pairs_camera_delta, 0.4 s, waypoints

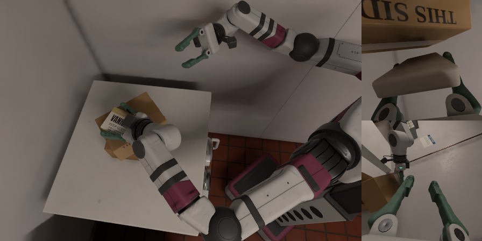R 12 -185 631, -68 60 -42, -37 -77 -51, 36. L -200 0 683, -77 -22 60, -48 82 -31, 91. Camera 1700, -3 -46 -89

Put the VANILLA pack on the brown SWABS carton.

R: position x=+0 y=+0 z=+0 | L: position x=+18 y=-25 z=+27 rotation rx=+1.1 ry=-3.5 rz=+11.9 grip=-7
